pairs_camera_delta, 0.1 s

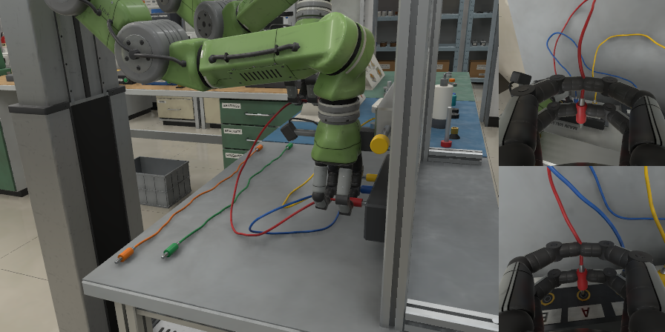R 143 66 732, 8 91 41, 40 -40 82, 0, tips 19 -6 129, 18 4 129, -18 11 128, -18 -12 128. L 102 -102 803, -6 99 10, 38 -7 92, 0, tips 18 6 129, 18 -4 129, -18 -11 128, -18 11 128. Base. Camera 395, -5 -94 -33

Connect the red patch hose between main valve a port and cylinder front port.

R: position x=+6 y=+0 z=-2 rotation rx=+0.0 ry=+0.1 rz=-0.1 grip=+1 thumb thumb_x=+0 thumb_y=+16 thumb_z=-12 index index_x=+0 index_y=-26 index_z=-21 middle middle_x=+0 middle_y=-26 middle_z=-18 ring ring_x=+0 ring_y=+27 ring_z=-19 | L: thumb thumb_x=+0 thumb_y=-17 thumb_z=-13 index index_x=+0 index_y=+25 index_z=-22 middle middle_x=+0 middle_y=+26 middle_z=-19 ring ring_x=+0 ring_y=-26 ring_z=-19 | base forward=+0 left=+0 turn_left=+0.0
